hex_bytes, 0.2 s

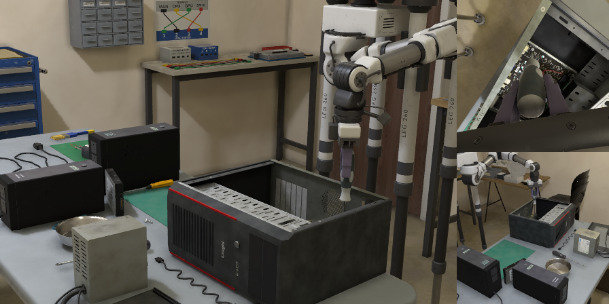R 286 490 1536, 0 100 0, -8 0 -100, 31. Base. Camera 731, 0 28 96, 100 -1 0

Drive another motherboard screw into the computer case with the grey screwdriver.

7F880C7FB803802643CDA800800800
